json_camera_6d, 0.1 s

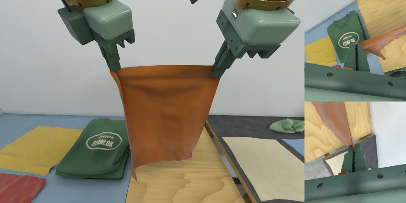R 147 -71 252, 3 52 85, 4 -85 52, 2. L -88 -84 256, -6 46 89, 73 63 -28, 2. Base. Head 3 29. Camera 1317, 0 -88 -48
{"right": {"position": [0.147, -0.071, 0.252], "rotation": [-0.999, -0.020, 0.049, 0.042, -0.855, 0.518], "gripper": 0.002}, "left": {"position": [-0.088, -0.084, 0.256], "rotation": [0.683, -0.630, 0.370, 0.728, 0.627, -0.277], "gripper": 0.002}, "base": [0.000, 0.000, 0.000], "head": [0.051, 0.500]}

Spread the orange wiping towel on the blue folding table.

{"right": {"position": [0.149, -0.072, 0.253], "rotation": [-0.998, -0.016, 0.059, 0.044, -0.854, 0.518], "gripper": 0.000}, "left": {"position": [-0.088, -0.085, 0.256], "rotation": [0.757, -0.546, 0.358, 0.652, 0.671, -0.354], "gripper": 0.000}, "base": [0.000, 0.000, 0.000], "head": [0.051, 0.501]}
